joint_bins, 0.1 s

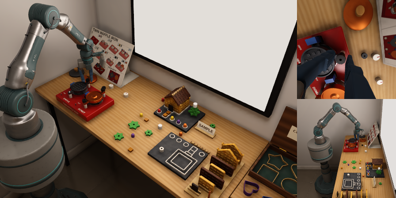R joints -23 42 100 0 39 140, 547 220 103, -1 0 -100, 89 -46 -1, 33. Torso joints 271. Base. Camera -185 -1105 1139, 53 56 -63, 73 -68 0

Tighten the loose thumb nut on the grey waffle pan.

128 129 127 130 128 80 93 128 128 128 128
